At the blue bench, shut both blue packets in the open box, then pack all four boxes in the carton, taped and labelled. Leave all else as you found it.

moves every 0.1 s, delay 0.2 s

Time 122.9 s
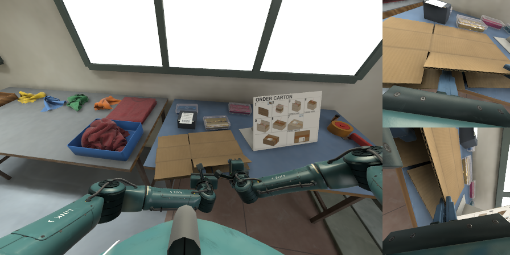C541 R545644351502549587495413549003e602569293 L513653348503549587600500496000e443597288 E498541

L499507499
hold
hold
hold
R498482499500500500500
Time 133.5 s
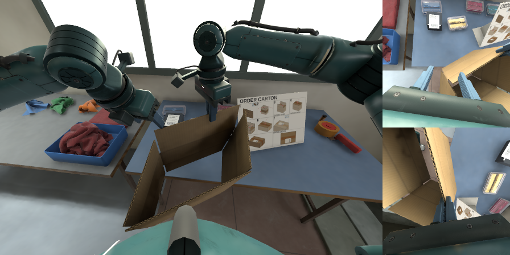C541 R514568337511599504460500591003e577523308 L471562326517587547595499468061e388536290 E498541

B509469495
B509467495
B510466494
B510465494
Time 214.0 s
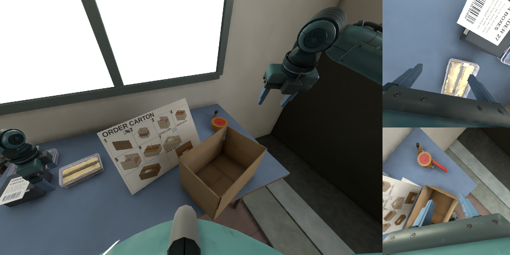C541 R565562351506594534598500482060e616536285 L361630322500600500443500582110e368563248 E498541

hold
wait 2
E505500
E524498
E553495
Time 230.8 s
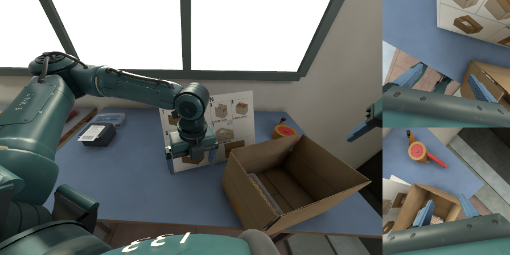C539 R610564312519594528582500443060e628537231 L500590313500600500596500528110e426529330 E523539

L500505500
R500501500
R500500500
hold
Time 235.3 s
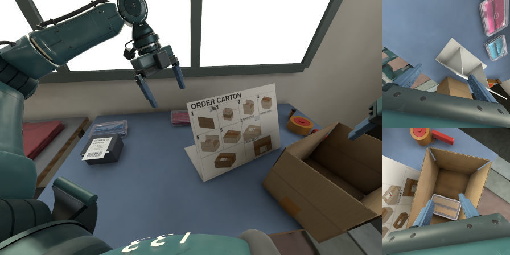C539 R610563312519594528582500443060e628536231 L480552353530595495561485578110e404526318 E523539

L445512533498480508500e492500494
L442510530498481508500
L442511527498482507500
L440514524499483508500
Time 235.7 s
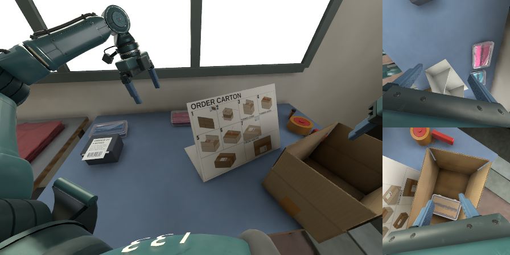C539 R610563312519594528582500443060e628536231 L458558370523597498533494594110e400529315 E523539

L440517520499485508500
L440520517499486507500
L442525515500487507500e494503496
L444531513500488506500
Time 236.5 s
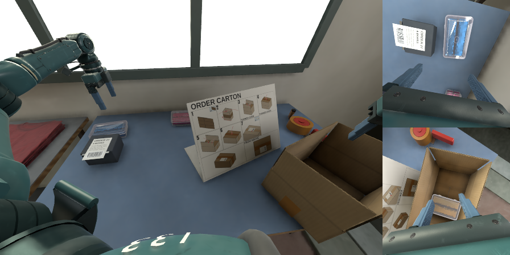C539 R610563312519594528582500443060e628536231 L407576386506600501489500599110e395534312 E523539

L466538504500495503500
L478528503500497503500
L490515502
L497505501
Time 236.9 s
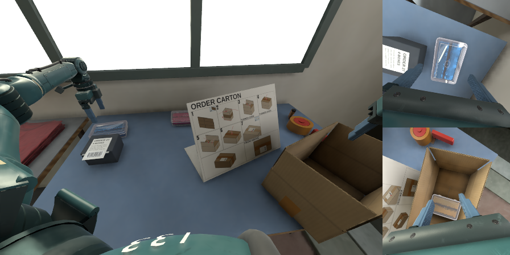C539 R610563312519594528582500443060e628536231 L390593388502600500478501598110e396540314 E523539

hold
hold
L503513499507499502500
L506527497513499503500
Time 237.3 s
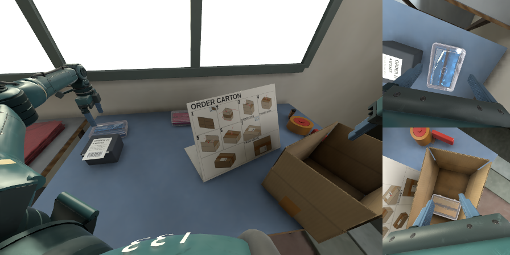C539 R610563312519594528582500443060e628536231 L386599389500600500477500597110e397541315 E523539

L505528496511500502500
L503523498506501501500
L501520501
L500518502501500500500
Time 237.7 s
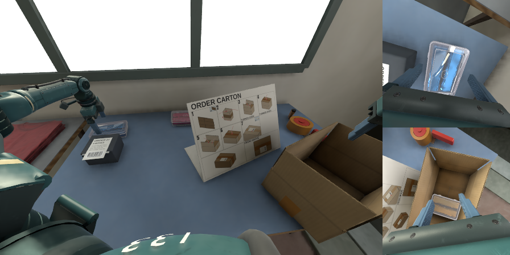C539 R610563312519594528582500443060e628536231 L387608388496599514476486596110e389544307 E523539

L499512505e504499506
L498506507
L499504506496500499500
L499507502492500498500
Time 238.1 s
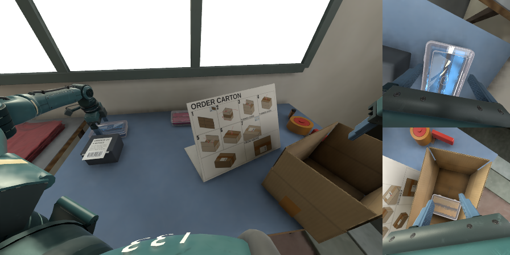C539 R610563312519594528582500443060e628536231 L387615389496599515477484596110e390545307 E523539

L500508501491500498500
L500508500491500498500
L500510499494500498500
L500511499
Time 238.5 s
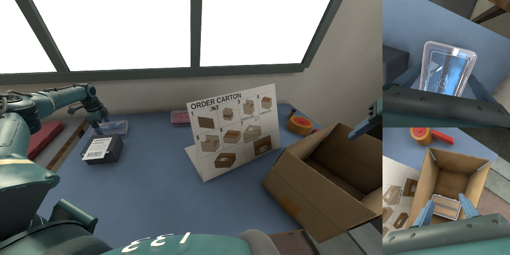C539 R610563312519594528582500443060e628536231 L387618391499600504476496597110e397546315 E523539

L500507499
hold
hold
L500500500500500500494
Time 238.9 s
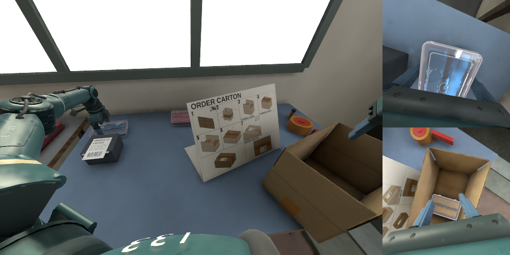C539 R610563312519594528582500443060e628536231 L387621390500600500476500597110e402550319 E523539

hold
L500500500500500500494
L500500500500500500494
hold
L500500500500500500494
hold
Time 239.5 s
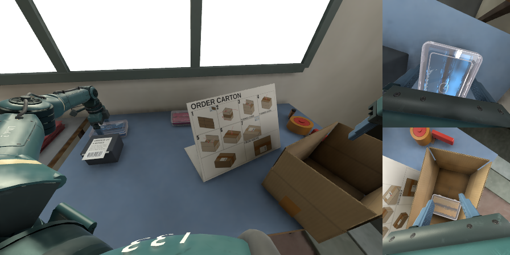C539 R610563312519594528582500443060e628536231 L387621390500600500476500597106e402549318 E523539

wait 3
L500487500
L500473500
L500467500
L501467501
L502464502
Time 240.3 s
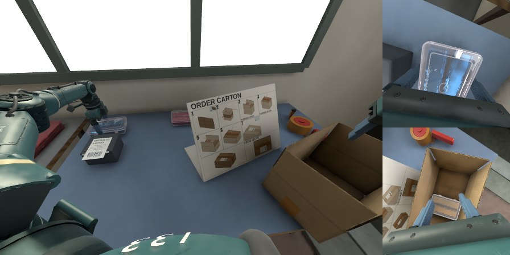C539 R610563312519594528582500443060e628536231 L387614390500600500476500597106e400547317 E523539

L501461503
L500459502
L500460500
L500467498
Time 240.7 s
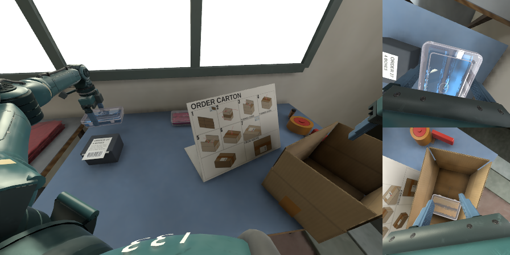C539 R610563312519594528582500443060e628536231 L387598391500600500476500597106e399541317 E523539

L500477498
L500489499e500493498
Le501494500
L500499500
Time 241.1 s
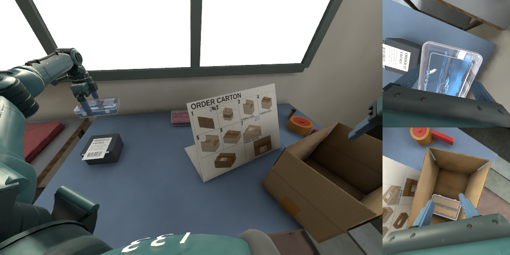C539 R610563312519594528582500443060e628536231 L387585390500600500476500597106e399536316 E523539

hold
B500499499
B499496490
B498491473
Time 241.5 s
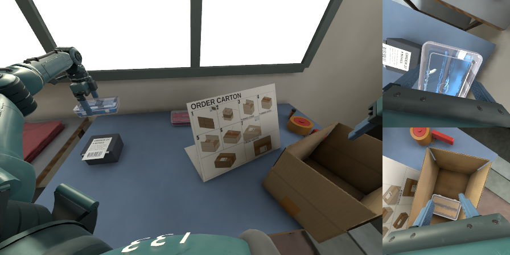C539 R610563312519594528582500443060e628536231 L387585390500600500476500597106e399535316 E523539

B497485456
B496481445
B496479441
B496480443
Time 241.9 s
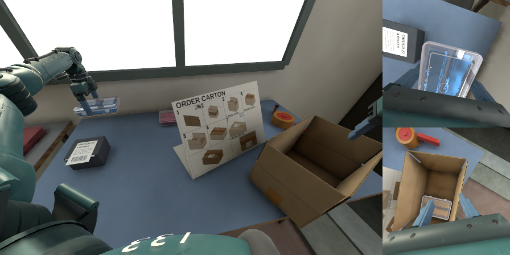C539 R610563312519594528582500443060e627536234 L387585390500600500476500597106e397535315 E523539

B497484454
B498490469
B499496486
B502500488
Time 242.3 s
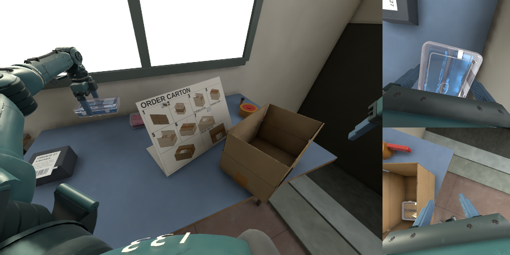C539 R610563312519594528582501443060e628536231 L387585390500600500476500597106e399535316 E523539

B507500475
B513498457
B516497444
B517496439
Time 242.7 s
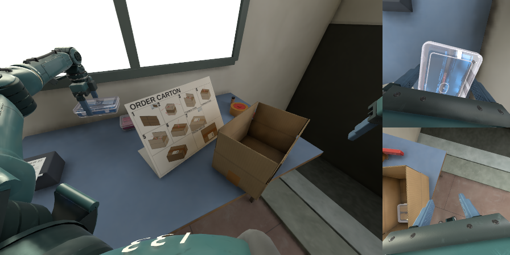C539 R610563312520594528582500443060e628536233 L387585390501600500476500597106e398535314 E523539

B515497442
B512497452
B508498469
B504499487
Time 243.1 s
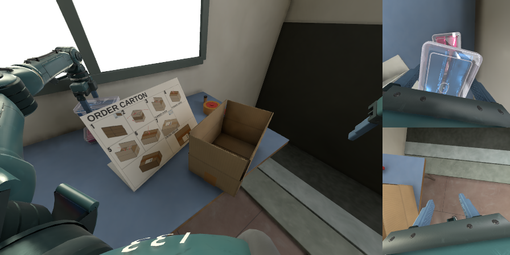C539 R610563312519594528582500443060e628536231 L387585390500600500476500597106e400535316 E523539

hold
hold
hold
hold
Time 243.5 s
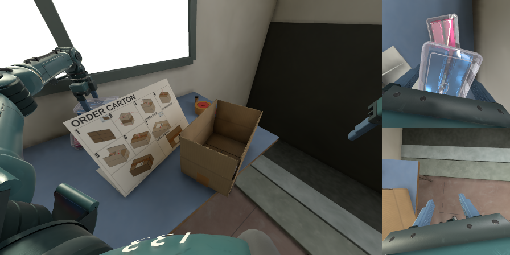C539 R610563312519594528582500443060e628536231 L387585390500600500476500597106e400535316 E523539

hold
hold
L505484500501501499500
L511467500502503498500
L518453500503504498500
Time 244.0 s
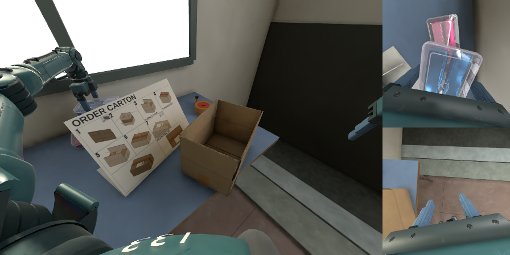C539 R610563312519594528582500443060e628536231 L387585390500600500476500597106e399535316 E523539

L525447500503505498500
L533446500504506497500
L539450500504507497500
L545456501504507498500e510481502
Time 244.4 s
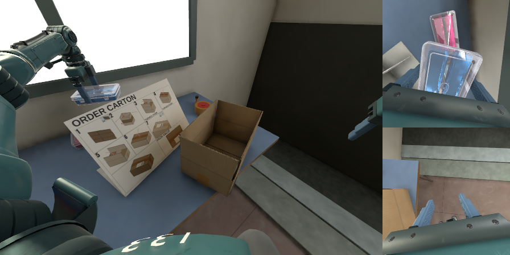C539 R610563312519594528582500443060e628536231 L394567390503600504482496598106e399529315 E523539

L550462501504507498500e511482502
L555469501505508498500e511486503
L558476501505508499500e513489505
L560482500504508500500e516490507
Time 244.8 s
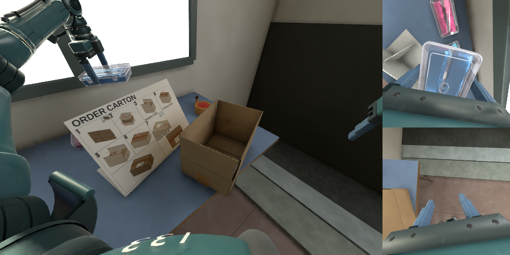C539 R610563312519594528582500443060e628536231 L414547390507599510492490599106e403521316 E523539

L562486499504508500500e518491508
L562491498504509500500e520492509
L561494497503509501500e523492510
L562496495502510502500e527492510
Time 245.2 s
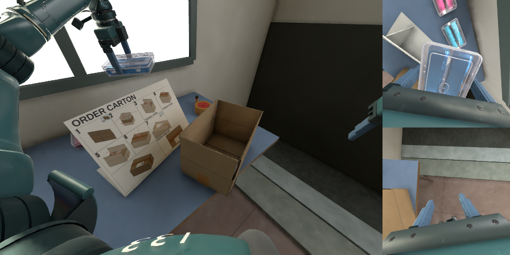C539 R610563312519594528582500443060e628536231 L440538390508598516505483598106e410516318 E523539

L562497493502511502500e529492510
L561498488501511503500e531492508
L559499484500512504500e533492507
L557504480498512505500e535494507
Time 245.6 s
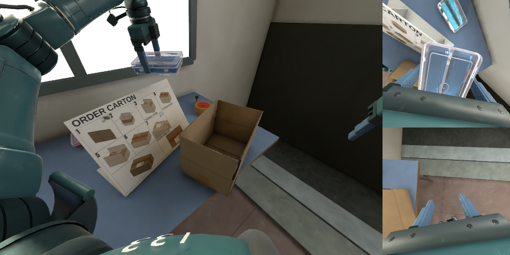C539 R610563312519594528582500443060e628536231 L464537388508598518518480596106e422513323 E523539

L556508476496512504500e536497507
L554515475495510504500e536501506
L552522476494509503500e536505505
L551529479494508502500e536509505
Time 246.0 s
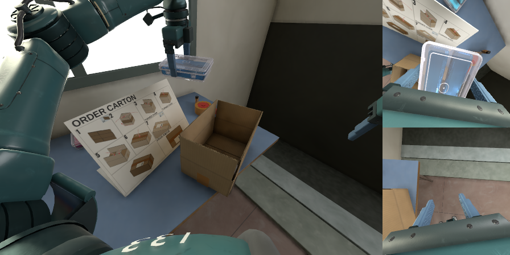C539 R610563312519594528582500443060e628536231 L493538379504599515539485591106e437511326 E523539

L549532481495506501500e536512505
L548535483495505501500e537515503
L546535485495505501500e538516500
L537530489
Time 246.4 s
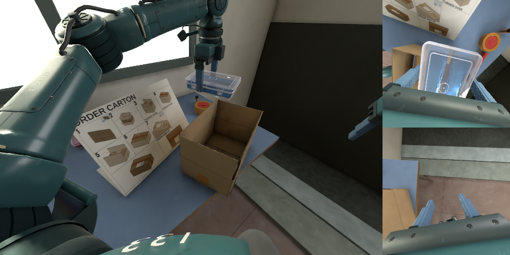C539 R610563312519594528582500443060e628536231 L513548371501600507549493587106e453514328 E523539

L526521492498502500500
L512510496
L504503499
L500499500500500499500
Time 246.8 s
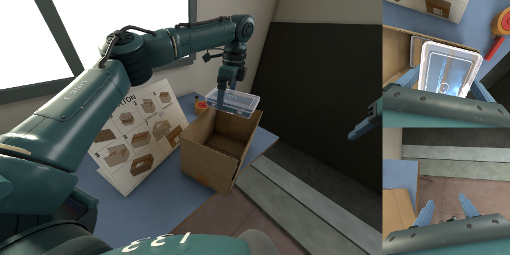C539 R610563312519594528582500443060e628536231 L532564364499600500554500584106e467520328 E523539

hold
hold
L501512501
L501527502
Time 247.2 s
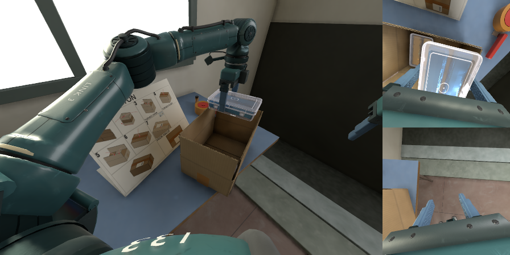C539 R610563312519594528582500443060e628536231 L533565364500600500554500584106e468521328 E523539

L500536502
L500538501
L500540500e498518505
L500542500e499517504
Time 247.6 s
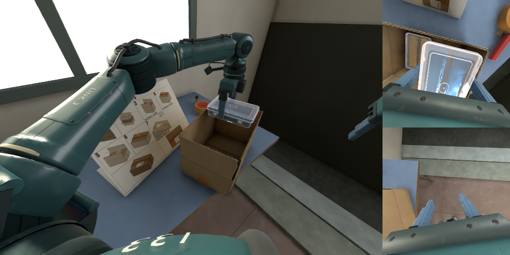C539 R610563312519594528582500443060e628536231 L534575365500600500554500584106e467526329 E523539

L500543500e499519503
L500543500e499520502
L500542500e500520501
L500541499
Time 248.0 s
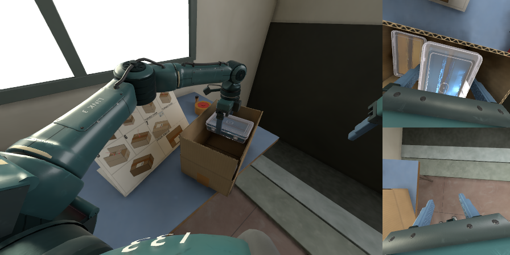C539 R610563312519594528582500443060e628536231 L534594365500600500554500584106e467534331 E523539

L500536499
L500529500
L500522500
L499516500
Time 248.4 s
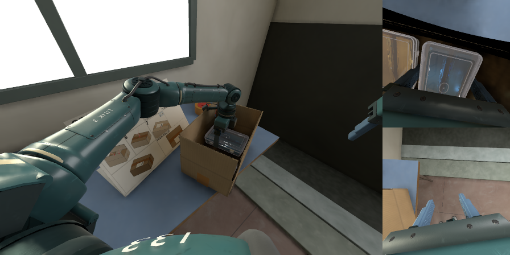C539 R610563312519594528582500443060e628536231 L534612365500600500554500584106e468544331 E523539

L500508500
hold
hold
L500501499500500501510
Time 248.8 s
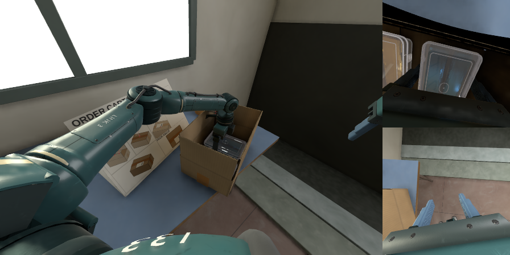C539 R610563312519594528582500443060e628536231 L534619365500600500554500584106e468548331 E523539

hold
hold
hold
hold
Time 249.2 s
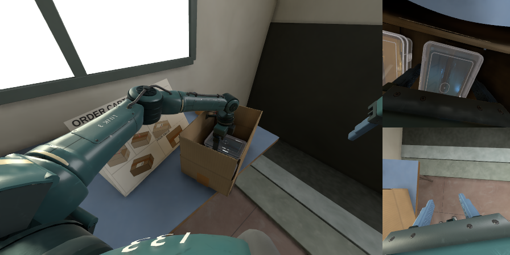C539 R610563312519594528582500443060e628536231 L534619365500600501554499584110e469548331 E523539

L499500500
hold
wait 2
L500488500
L501477500
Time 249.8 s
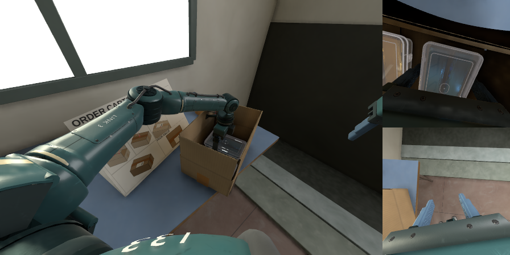C539 R610563312519594528582500443060e628536231 L534619365500600500554500584110e469548331 E523539

L501470501e496483502
L500468500e496480500
L500463500e497480500
L500458500e498479499
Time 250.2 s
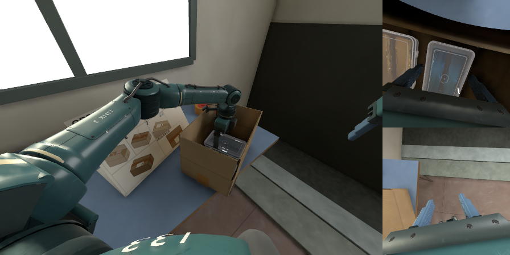C539 R610563312519594528582500443060e628536231 L534609365500600500554500584110e468544331 E523539

L500454501e499478498
L500455500e500478497
L501455500e501478495
L501455500e505480495
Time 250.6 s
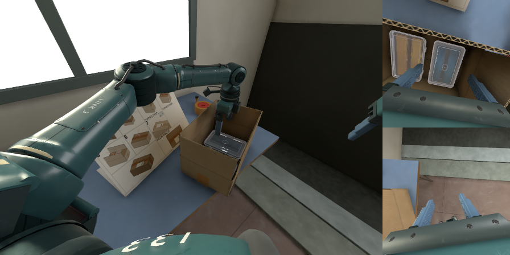C539 R610563312519594528582500443060e628536231 L534590365500600500554500584110e467534331 E523539

L500455501e504480493
L497455501500500499500e503479495
L483454503500497498500e486479497
L467454507500494497500e470479500
